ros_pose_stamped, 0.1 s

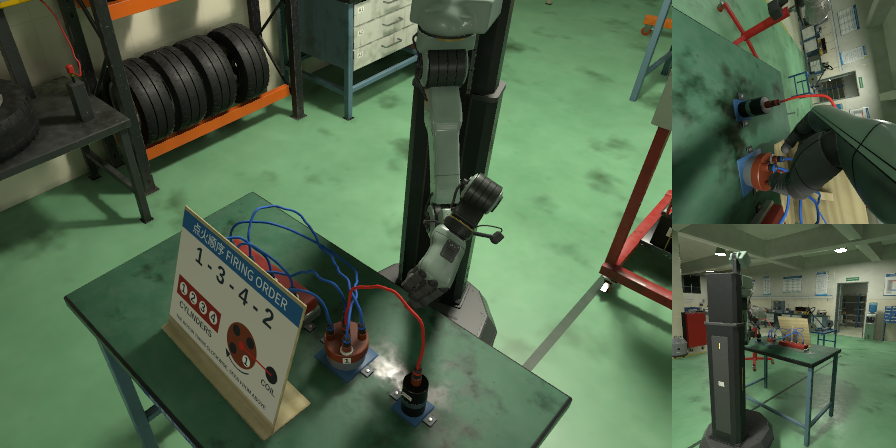R 620 143 990, 13 -54 -83, 98 22 1, 23, tips 19 27 149, 20 85 150, 7 53 90, -14 48 79. Base. Camera 1470 389 1920, -68 -35 -64, -45 90 -1
pose: {position: {x: 0.6195, y: 0.1427, z: 0.9897}, orientation: {x: 0.600, y: 0.745, z: -0.177, w: 0.232}}
gripper: {position: 0.0226}
thumb: {thumb_x: 0.0194, thumb_y: 0.0271, thumb_z: 0.1489}
index: {index_x: 0.0198, index_y: 0.0851, index_z: 0.1501}
middle: {middle_x: 0.0075, middle_y: 0.0526, middle_z: 0.0896}
ring: {ring_x: -0.0137, ring_y: 0.0485, ring_z: 0.0794}
base: {forward: 0.0000, left: 0.0000, turn_left: 0.000}

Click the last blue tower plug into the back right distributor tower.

pose: {position: {x: 0.5856, y: 0.1682, z: 1.0120}, orientation: {x: 0.596, y: 0.744, z: -0.163, w: 0.253}}
gripper: {position: 0.0257}
thumb: {thumb_x: 0.0195, thumb_y: 0.0251, thumb_z: 0.1488}
index: {index_x: 0.0198, index_y: 0.0877, index_z: 0.1501}
middle: {middle_x: 0.0074, middle_y: 0.0525, middle_z: 0.0897}
ring: {ring_x: -0.0138, ring_y: 0.0485, ring_z: 0.0795}
